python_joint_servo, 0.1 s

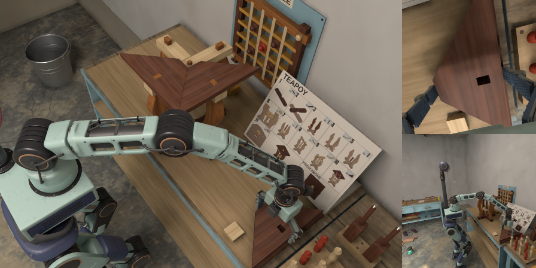R joints 39 73 -7 50 8 57 134, 524 -447 35, 0 0 -100, 0 -100 0, 138. Torso joints 348. Base. Camera -1 -705 1247, 37 46 -81, 79 -61 1
arm.servo_j([0.682, 1.272, -0.125, 0.877, 0.140, 0.999, 2.345])
arm.gripper.move(0.138)
torso.move(0.348)
base.move(0.000, 0.000, 0.000)

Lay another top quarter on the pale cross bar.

arm.servo_j([0.682, 1.274, -0.125, 0.878, 0.141, 0.995, 2.344])
